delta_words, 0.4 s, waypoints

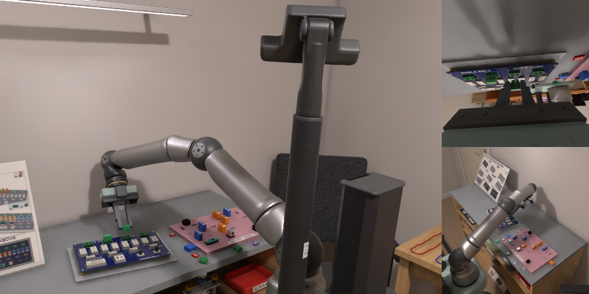R -271 560 1160, 31 70 -64, 90 0 45, 21. Base. Camera 625, 1 25 97, 100 -4 0

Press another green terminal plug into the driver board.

R down 7 tipaway 0 close 21 B500500500
